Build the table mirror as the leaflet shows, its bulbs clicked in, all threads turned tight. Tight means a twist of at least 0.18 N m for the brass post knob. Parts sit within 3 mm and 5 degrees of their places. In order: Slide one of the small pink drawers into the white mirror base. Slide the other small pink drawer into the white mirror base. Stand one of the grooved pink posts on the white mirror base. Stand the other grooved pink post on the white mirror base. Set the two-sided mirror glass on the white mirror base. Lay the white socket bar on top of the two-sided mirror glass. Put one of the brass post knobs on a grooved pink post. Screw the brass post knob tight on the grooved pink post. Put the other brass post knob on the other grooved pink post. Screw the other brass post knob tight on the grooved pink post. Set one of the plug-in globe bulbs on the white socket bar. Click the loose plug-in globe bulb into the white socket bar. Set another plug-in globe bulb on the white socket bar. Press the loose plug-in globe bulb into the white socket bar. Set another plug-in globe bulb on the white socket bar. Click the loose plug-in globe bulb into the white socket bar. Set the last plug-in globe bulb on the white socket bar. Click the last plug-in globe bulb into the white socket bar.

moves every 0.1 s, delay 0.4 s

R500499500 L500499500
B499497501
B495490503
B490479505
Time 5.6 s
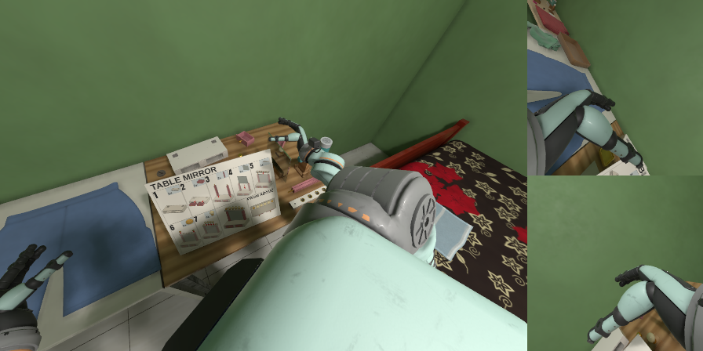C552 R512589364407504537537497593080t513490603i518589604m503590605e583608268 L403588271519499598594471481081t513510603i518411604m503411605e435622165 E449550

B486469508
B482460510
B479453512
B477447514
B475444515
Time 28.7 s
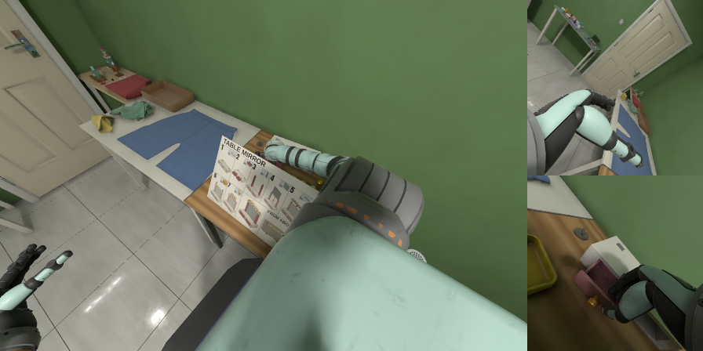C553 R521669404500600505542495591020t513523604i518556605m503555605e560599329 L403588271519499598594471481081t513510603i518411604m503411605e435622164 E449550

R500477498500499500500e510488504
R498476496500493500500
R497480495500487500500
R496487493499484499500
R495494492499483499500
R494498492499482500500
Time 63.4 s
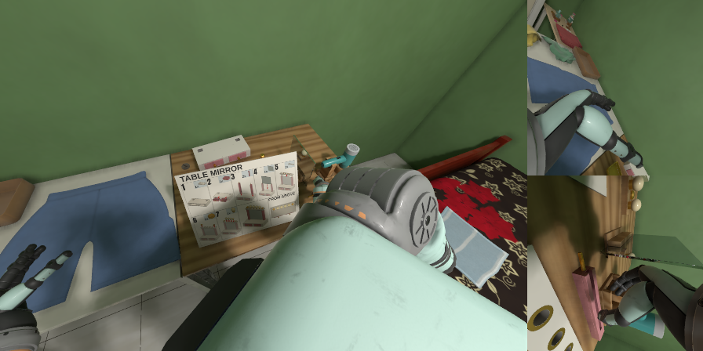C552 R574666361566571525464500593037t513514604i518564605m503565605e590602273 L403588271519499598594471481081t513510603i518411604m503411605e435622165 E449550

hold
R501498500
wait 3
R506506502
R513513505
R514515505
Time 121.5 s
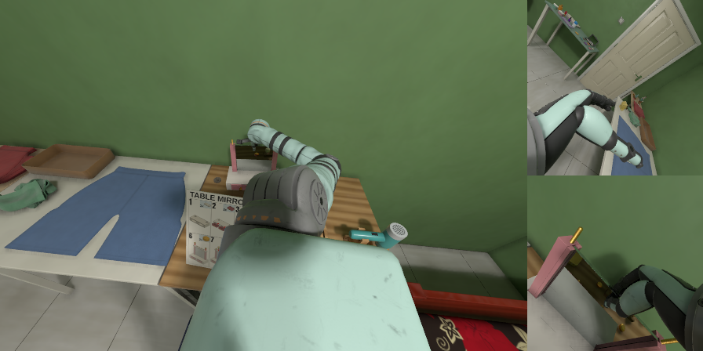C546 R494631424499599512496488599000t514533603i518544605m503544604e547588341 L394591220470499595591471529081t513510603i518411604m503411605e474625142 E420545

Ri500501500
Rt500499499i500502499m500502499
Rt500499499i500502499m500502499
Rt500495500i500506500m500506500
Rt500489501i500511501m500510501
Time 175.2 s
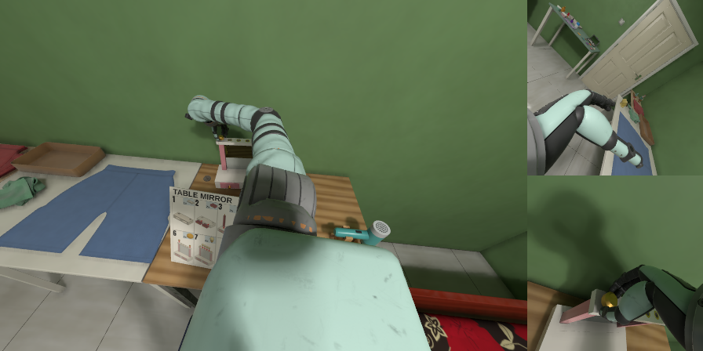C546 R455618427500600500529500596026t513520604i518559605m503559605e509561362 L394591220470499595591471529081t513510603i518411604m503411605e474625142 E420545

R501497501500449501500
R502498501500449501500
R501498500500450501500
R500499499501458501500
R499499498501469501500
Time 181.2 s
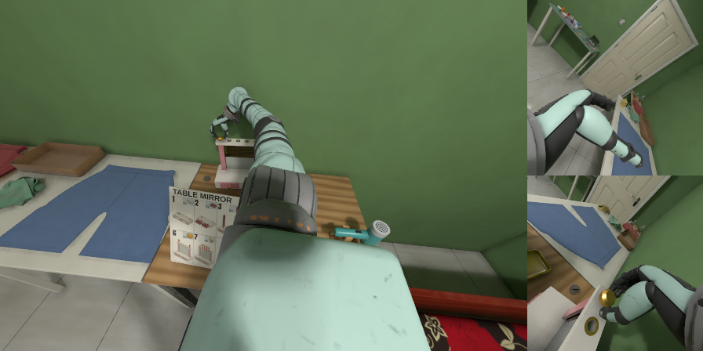C546 R455617428500600499401500510027t512519604i518559605m504559605e505569361 L394590220470499595591471529081t513510603i518411604m503411605e474625142 E420545

R501484498i500501500
R501489498m500501500
hold
hold
hold
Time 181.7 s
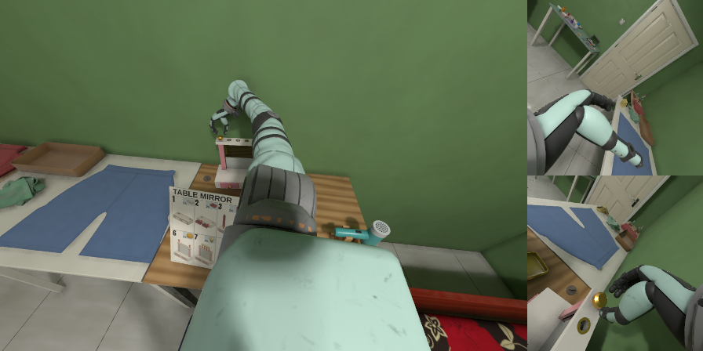C546 R455610429500600500401500510027t512519604i518559605m504559605e505566362 L394590220470499595591471529081t513510603i518411604m503411605e474625142 E420545

Rt500496500i500504500m500504500
hold
hold
hold
hold
hold
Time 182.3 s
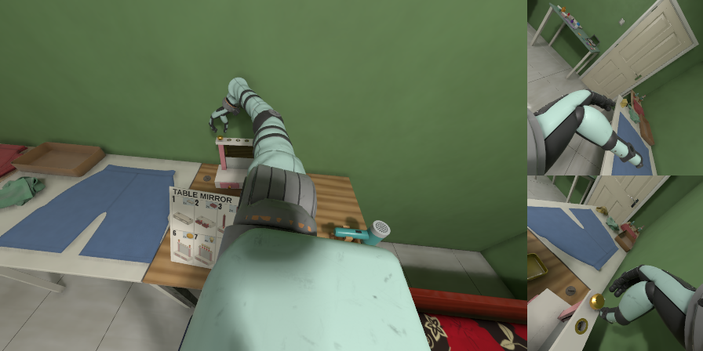C546 R455610429500600499401500510033t512517604i518562605m504563605e505565362 L394590220470499595591471529081t513510603i518411604m503411605e474625142 E420545

R499505496t500499500i500501500
R498511494
R499508496
hold
hold
hold
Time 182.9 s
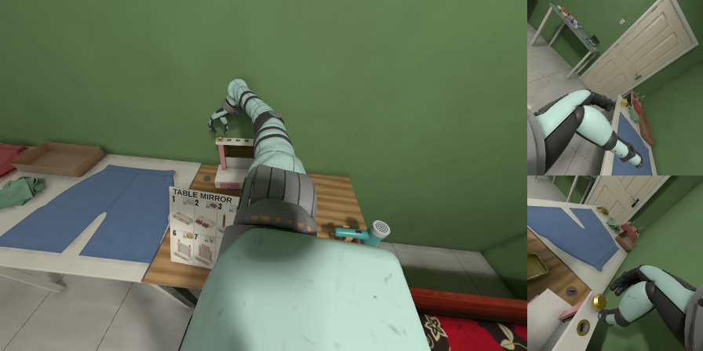C546 R454613428500600499401500510036t512515604i518564605m504564605e506567362 L394590220470499595591471529081t513510603i518411604m503411605e474625142 E420545

hold
R501498498
R501500498
R501502498
R501503498
R501502499
R501502499
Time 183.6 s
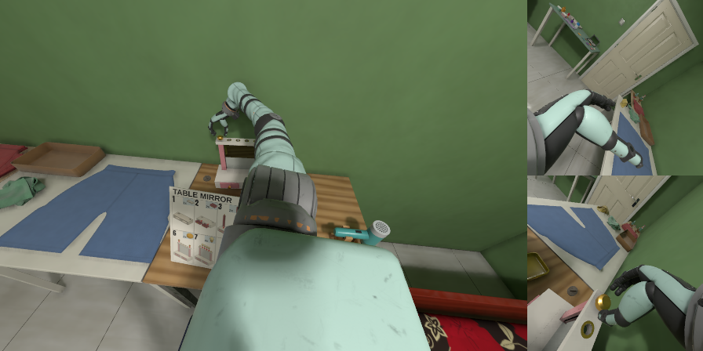C546 R454614427500600499401500510036t512515604i518564605m504564605e506568362 L394590220470499595591471529081t513510603i518411604m503411605e474625142 E420545

R500503498
R500503498
R501502498
R501501499
hold
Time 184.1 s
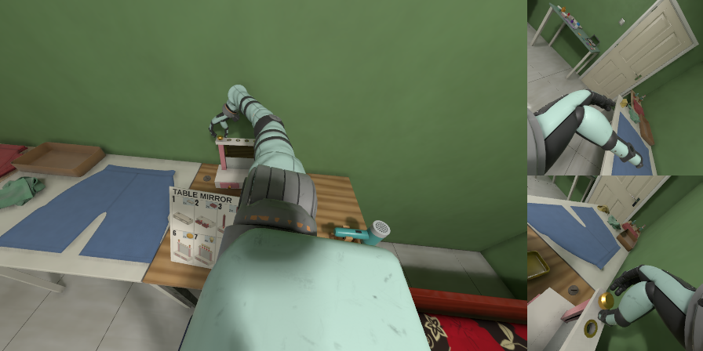C546 R454616427500600499401500510036t512515604i518564605m504564605e506569361 L394590220470499595591471529081t513510603i518411604m503411605e474625142 E420545

hold
hold
R501497498501501500500t500505500i500496500m500496500
R501497498501502500500i500491500
R501498498501504500500i500496500m500496500
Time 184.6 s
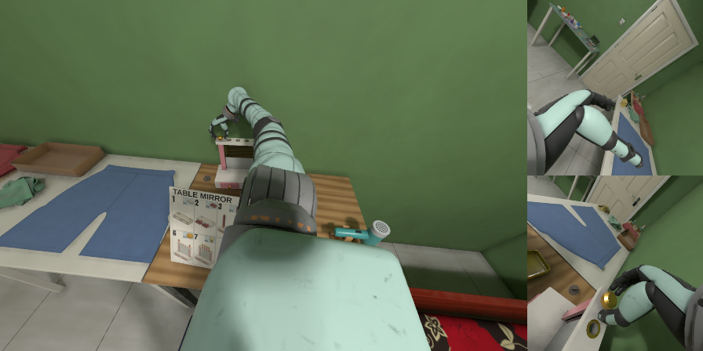C546 R454618427500600499401500510036t512515604i518564605m504564605e505570361 L394590220470499595591471529081t513510603i518411604m503411605e474625142 E420545

R501498499501510500500t500504500i500497500m500496500
R502497500500527500500i500497500m500496500
R502497499500543500500t500503500m499496500
R501498497500548500500i500499500m499500500
R499499496500548501500t502510498i499496499m500499500
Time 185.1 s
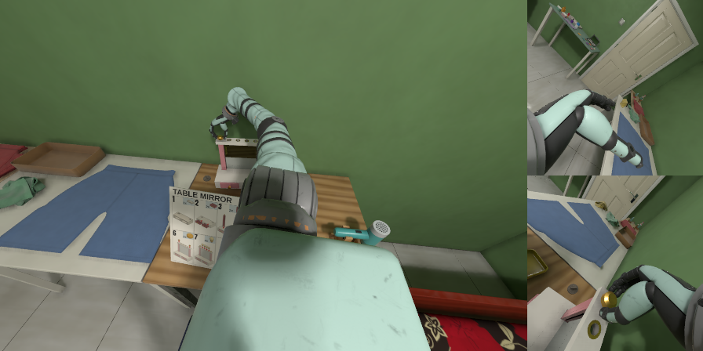C546 R454618427501600501402501519026t512520604i518558605m504559605e510570361 L394590220470499595591471529081t513510603i518411604m503411605e474625142 E420545

R499499497500548501500t502516495i499491497m500497498
R499499499500549501500t502516495i499490497m500495498
R500498501501550501500t502516495i499489497m500492498
R501498501501551501500
R501498500500552500500
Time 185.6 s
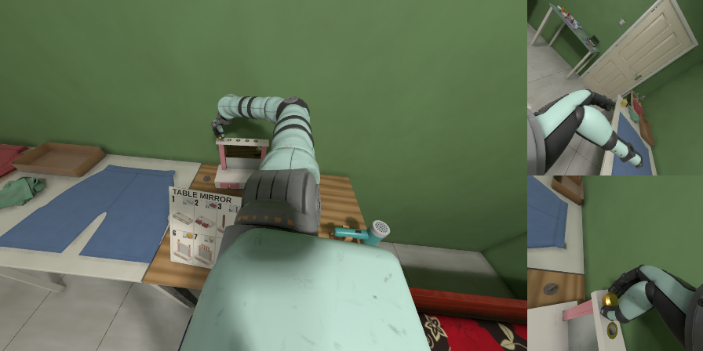C546 R454618427502600499451501587020t512524604i518556605m503557605e519552361 L394590220470499595591471529081t513510603i518411604m503411605e473625142 E420545

R501498499500552500500
R500498498500551500500
R501498498500550500500
R501498498500542499500
R500498497500532499500t501515496m501494498
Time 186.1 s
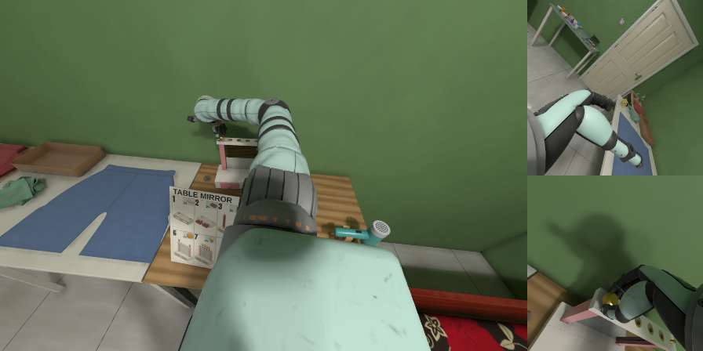C546 R454618428500600499544501590019t513524604i517555605m503556605e504561363 L394591220470499595591471529081t513510603i518411604m503411605e474625142 E420545

R500498496501518500500
R502498497501506500500t501514496i500491498
Rt501514496i500492498m500495498
Rt501513496i500493498
Rt501512497i500494498
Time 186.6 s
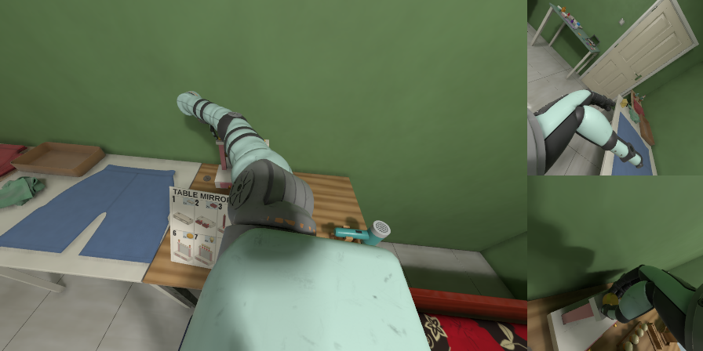C546 R454618427500600499591500542019t512523604i517555605m503556605e479567358 L395591220470499595591471529081t513510603i518411604m503411605e474625142 E420545

Rt501511497
Rt501508498i500496499m500497499
Rt500502500i500499500m500499500
R501498498500499500500t500499500i500501500m500501500
R501498499500495500500t500499500m500501500
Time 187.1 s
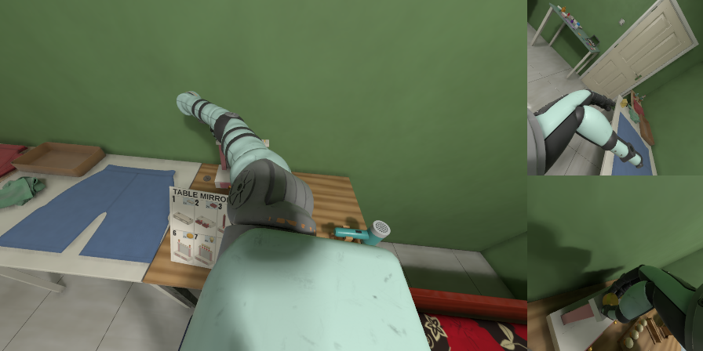C546 R454618427500600500591500541019t512523604i518555605m503556605e478567358 L394590220470499595591471529081t513510603i518411604m503411605e474625142 E420545

R501498499500488500500t500499500i500502500m500502500
R501498499500472500500t500498500i500502500m500503500
R502498499500458500500i500502500m500502500
R502498498500452501500
R501497498499450501500
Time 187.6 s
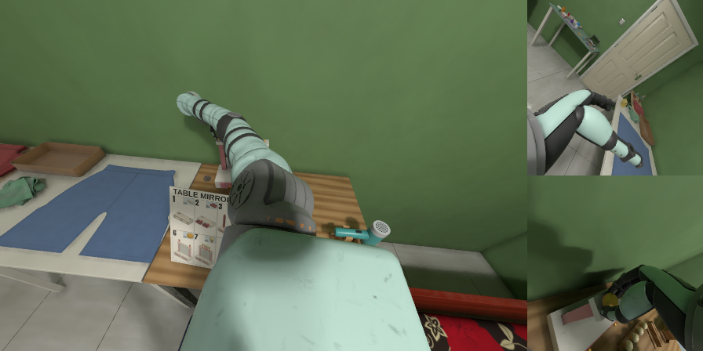C546 R454618428500600500588500547023t512521604i518557605m503558605e480567359 L395591220470499595591471529081t513510603i518411604m503411605e474625142 E420545

R501497498499449500500
R500497498500449500500
R499498499500450501500t500499500
R499498499499450501500i499501500
R500497500499451501500
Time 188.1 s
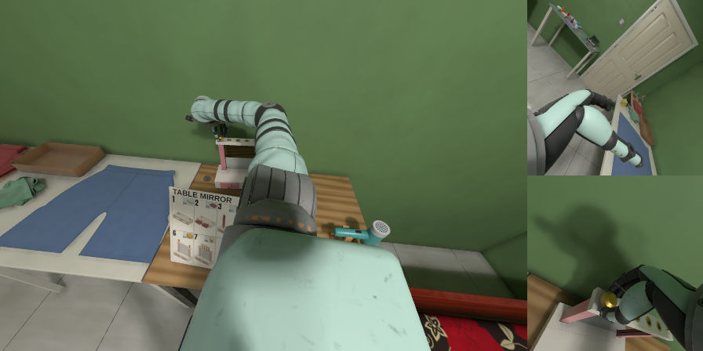C546 R454618427501600499517500599027t512519604i518559605m503560605e510557362 L394590220470499595591471529081t513510603i518411604m503411605e474625142 E420545

R501496501500452501500
R502497502501452501500t501500500
R502498501500453501500
R500500499500460501500
R499499497501471501500
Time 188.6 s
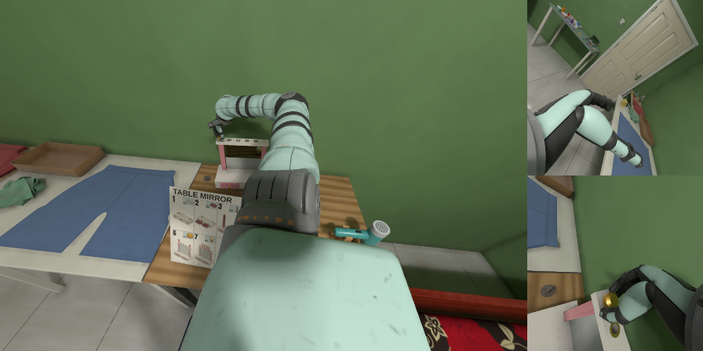C546 R454618427502600499437502578028t512519604i518560605m503560605e519553361 L394590220470499595591471529081t513510603i518411604m503411605e474625142 E420545

R499498497501485500500
R500498498500495499500
hold
hold
R502498499500501500500t500503500i500498500m500497500
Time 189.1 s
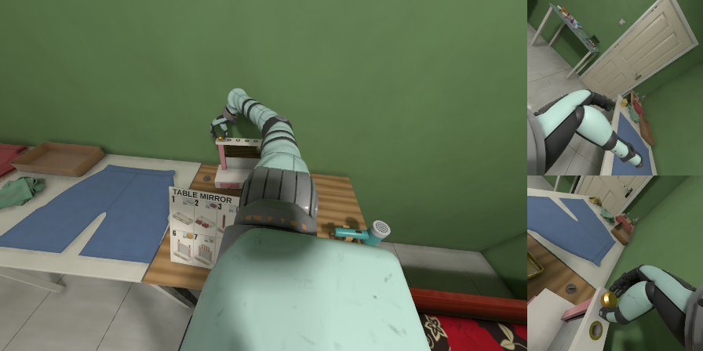C546 R454618427500600500402500518028t513519604i517560605m503560605e512569361 L394590220470499595591471529081t513510603i518411604m503411605e474625142 E420545

R502498499500502501500t500505500i500496500m500495500
R501497499501505501500
R501497499501511500500t500502500i500499500m500499500
R502497500500530499500t501507498i500496499m501499499
R501497499500548500500t502514496i500492498m501497498
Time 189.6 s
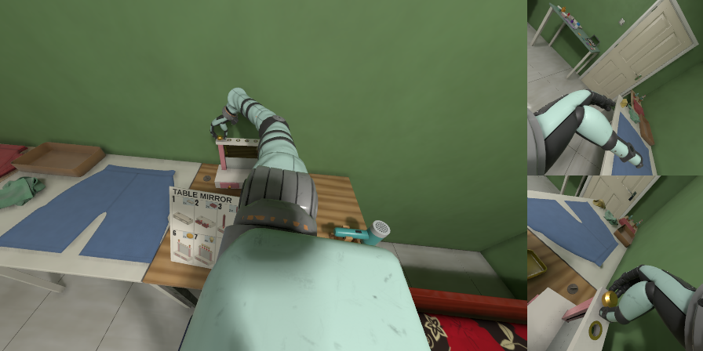C546 R454618427500600500401500517026t513520604i517559605m503559605e509569361 L394590220470499595591471529081t513510603i518411604m503411605e474625142 E420545

R500498497500551501500t502517495i500489497m500495498e510445502
R499499496500547501500t502516495i499489497m500494498
R500499497500548500500t503517495i499487496m500493498
R500498499500553501500
R500498501501556501500
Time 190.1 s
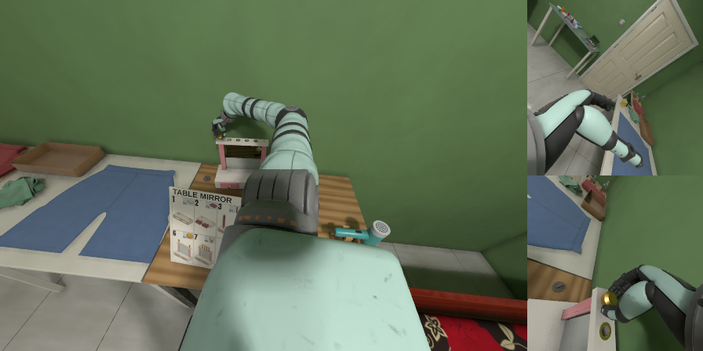C546 R454618427501600500430501572020t512524604i518557605m504556605e520555361 L394590220470499595591471529081t513510603i518411604m503411605e473625142 E420545

R500498501501557500500
R500498499500558500500t503516495i499489497m500496499
R500498498500559500500t503515496
R499498497500553499500t503514496i499490498
R498499496499541499500t502513497i499491498
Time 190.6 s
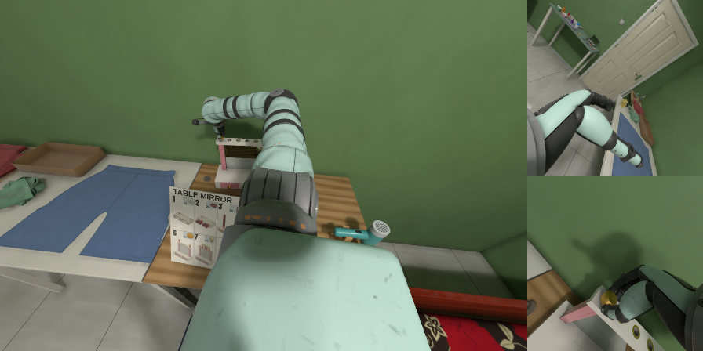C546 R455618428500600500523500597019t512524604i518557605m503555605e509555363 L394591220470499595591471529081t513510603i518411604m503411605e474625142 E420545

R499499496499527500500t502512497i500492498m501497499
Rt502510497i500493498
R501499496500503499500t502507498i500495498m500498499
Rt502504499i499496499m500499500
Rt502505499
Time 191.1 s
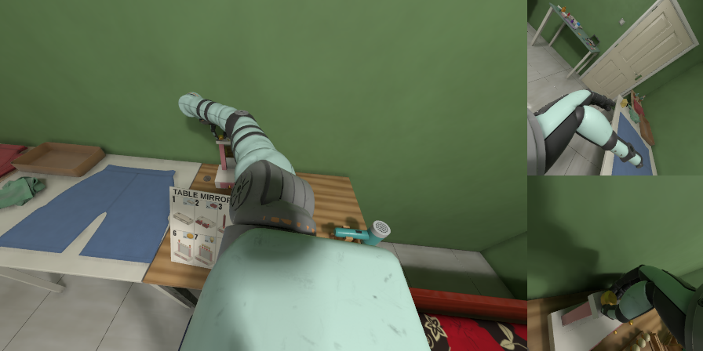C546 R455618428500600500588500547019t513524604i518557605m503555605e482566359 L394591220470499595591471529081t513510603i518411604m503411605e474625142 E420545

Rt502509498i499494499m500498499
hold
R500498498t502510498i500493498m500497499
R500499498
hold
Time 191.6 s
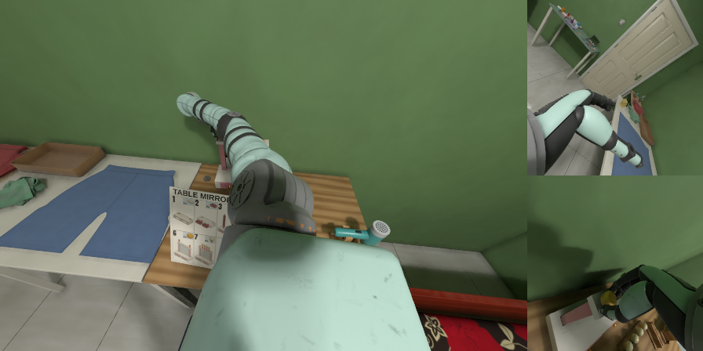C546 R454618427501600500590499545020t513523604i518557605m503555605e480566359 L394591220470499595591471529081t513510603i518411604m503411605e474625142 E420545

hold
R501498498500499500500t501507499i499494499
R501498498500498500500t500503500i500498500m500499500
R501499499500496501500t500499500i500501500m500501500
R501498500500490501500m500502500
R502498500500474500500t500498500i500502500m500502500
R502498499500458500500t500498500i500502500m500503500
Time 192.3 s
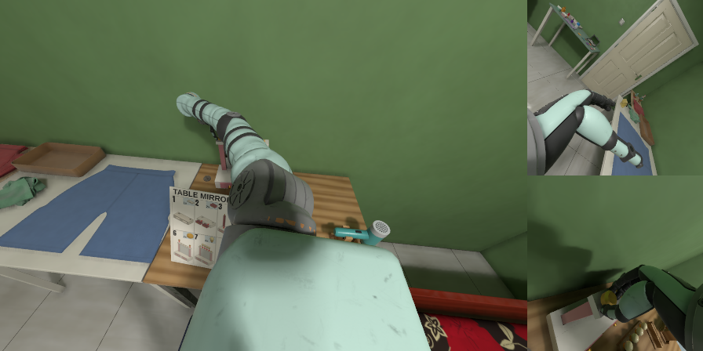C546 R454618427501600500589499546020t513523605i518557605m503555605e481567359 L394591220470499595591471529081t513510603i518411604m503411605e474625142 E420545

R502498498500450500500
R501497498500449500500t500498500i500501500
R500497498499449501500i500499500
R500497498499449501500i500499500
R500497499500450501500m500501500
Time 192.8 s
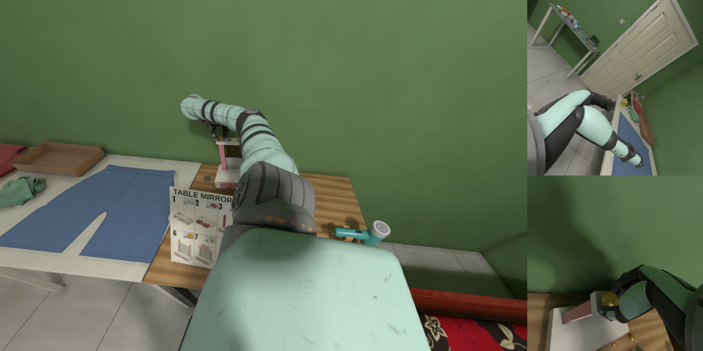C546 R454618427501600500558500582026t513520605i518560605m503558605e502561362 L395591220470499595591471529081t513510603i518411604m503411605e474625142 E420545

R500498499499451501500i500501500
R499497500500452501500e516512498
R500496501501454501500
R503497502501453501500
R503498501500451501500
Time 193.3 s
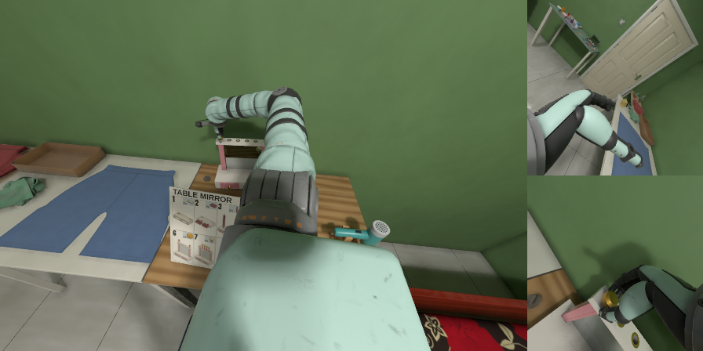C546 R454618427501600500475501597028t513519605i518559605m503559605e515549362 L394591220470499595591471529081t513510603i518411604m503411605e474625142 E420545

R500500499500457500500
R498500497501467500500
R499498497501480500500
R501497497500492500500
R502498498
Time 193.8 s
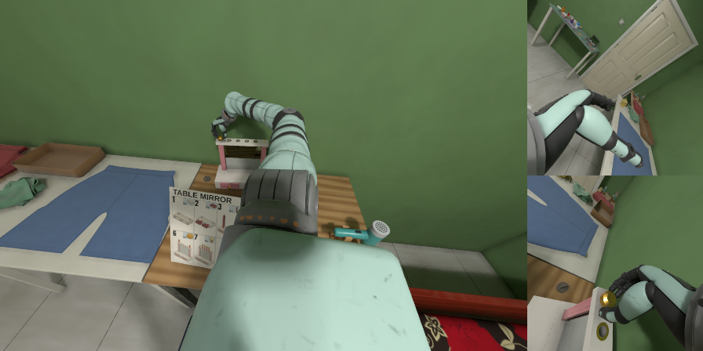C546 R454618427500600500405500533029t513519605i518560605m503560605e512568361 L394591220470499595591471529081t513510603i518411604m503411605e473625142 E420545

R502498499
hold
hold
hold
hold
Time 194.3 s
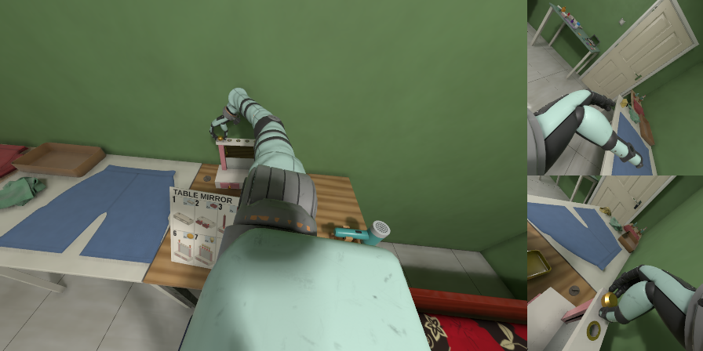C546 R454618427499600500400499508029t513519605i518560605m503560605e506569361 L394591220470499595591471529081t513510603i518411604m503411605e474625142 E420545

R501497499
hold
hold
Rt500502500i500499500m500499500
R501499499500502499500
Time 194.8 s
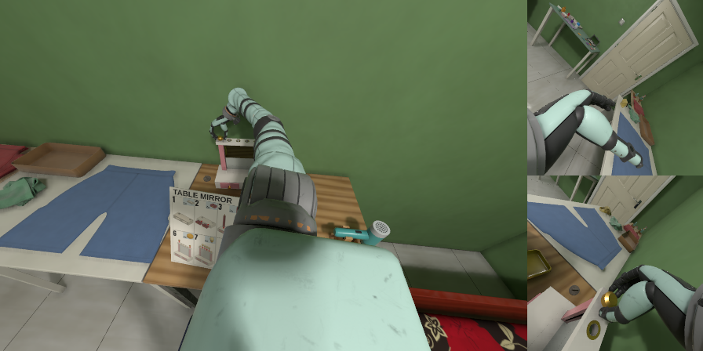C546 R454618427500600500400500508029t513519605i518560605m503560605e505569361 L394591220470499595591471529081t513510603i518411604m503411605e474625142 E420545

R501499499500505499500t500507498i499496499m500498499
R501498499501511500500t500503500i500498500m500498500
R501497500501527500500t500503500i500498500m500499500
R502497500500543500500t501509498i500494499m500497500
R501498497500548501500t502516495i499489497m500495498
R499498496500547501500t502517494i499488497
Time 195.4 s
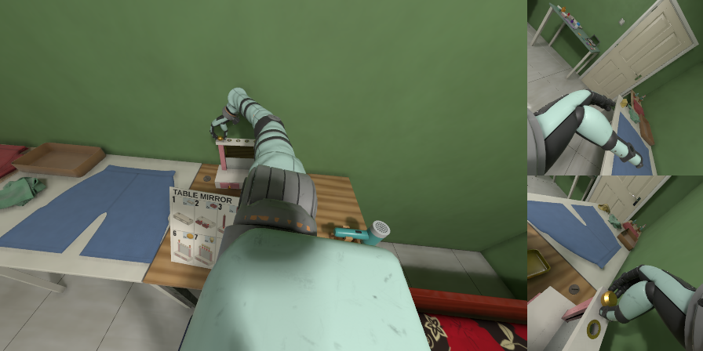C546 R454618427501600500401501514023t513522604i518558605m503558605e509569361 L394591220470499595591471529081t513510603i518411604m503411605e474625142 E420545

R499499497500546501500t502517495i499487497m501493498
R500499499500547501500m501494498
R500498500500549500500
R500498501500551500500i499489496
R501498501501553500500t502515496i499490497m500495499
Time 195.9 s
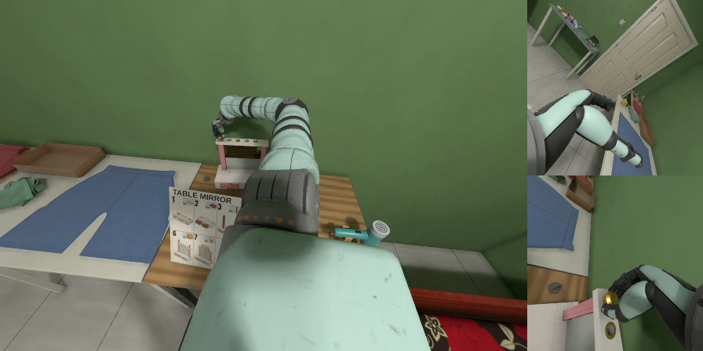C546 R454619427501600499441501580019t513525604i518557605m503557605e517550361 L394591220470499595591471529081t513510603i518411604m503411605e473625142 E420545

R501498499501553500500t502513496i499492497m500496499
R500498498500552500500t502512496i500492498
R499498498500552500500t502511497i500493498m500497499
R499498497500545499500
R499499496499535499500t502513497i499491498m501496499
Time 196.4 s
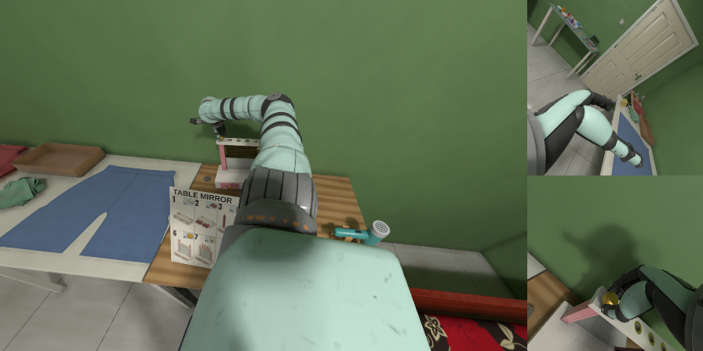C546 R454618428500600500531500595019t512524604i518557605m503556605e505559363 L394591220470499595591471529081t513510603i518411604m503411605e474625142 E420545

R500499495499521500500t502514496
R501498495500508500500
Rt502512496
Rt502511497i499492498
Rt502509497i499493498m500496498
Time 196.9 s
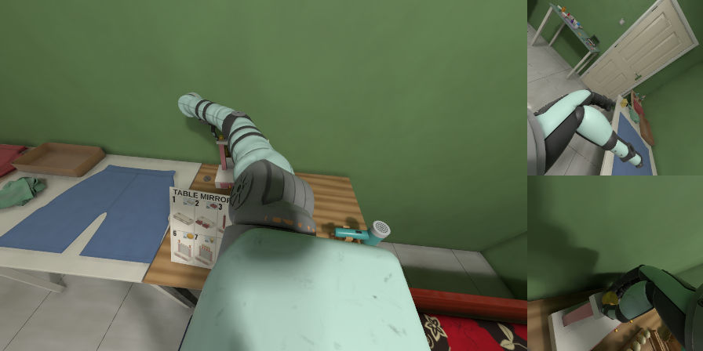C546 R454618428499600500590501543019t512524604i518557605m503556605e478566358 L394591220470499595591471529081t513510603i518411604m503411605e474625142 E420545

Rt502509498i499494498m500497499
hold
R501498497t502512497i499493498m500497499
R501498497t502514496i499492497m500496498
Ri499491498
